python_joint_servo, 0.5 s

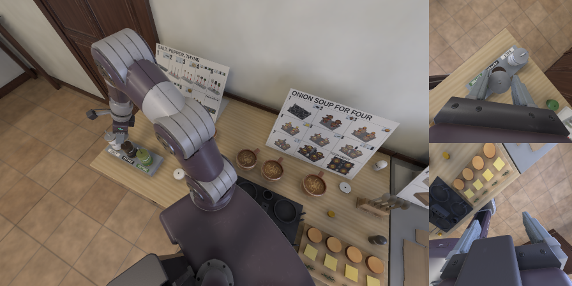R joints 38 -12 15 132 -1 44 -38, 239 -332 1174, 0 -1 -100, 0 -100 1, 94. L joints 102 24 27 96 -50 27 -81, -107 606 1060, -39 17 -91, 38 92 1, 49. Torso joints 831. Base. Head 55 60. Camera -22 56 1690, 29 41 -87, 82 -57 0
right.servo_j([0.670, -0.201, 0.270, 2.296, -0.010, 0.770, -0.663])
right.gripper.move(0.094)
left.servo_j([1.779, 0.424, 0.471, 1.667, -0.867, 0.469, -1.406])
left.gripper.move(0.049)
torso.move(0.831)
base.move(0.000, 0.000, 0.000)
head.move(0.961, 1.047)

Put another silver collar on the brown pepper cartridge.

right.servo_j([0.670, -0.202, 0.270, 2.297, -0.010, 0.769, -0.663])
left.servo_j([1.809, 0.467, 0.475, 1.628, -0.890, 0.451, -1.410])
left.gripper.move(0.036)
base.move(0.000, 0.000, -0.001)
head.move(0.959, 1.046)
